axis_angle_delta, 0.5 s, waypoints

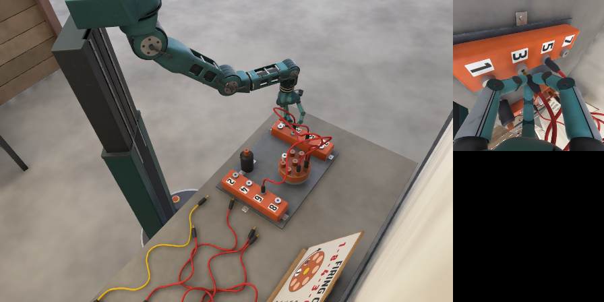R 556 104 104, 16 -59 -79, 25 -75 61, 11, tips 0 -12 153, 15 9 151, -11 6 149. Base. Camera 352 -909 1180, -5 64 -77, 100 -1 -8

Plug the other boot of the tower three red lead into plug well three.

position: 0.0 0.0 -1.2; rotation: 0.65 -0.63 -0.43 0.1; gripper: 0.0; thumb: 0.0 0.4 -0.2; index: -1.9 -1.1 -1.2; middle: 1.6 -0.9 -1.0
base: 0.0 0.0 0.0
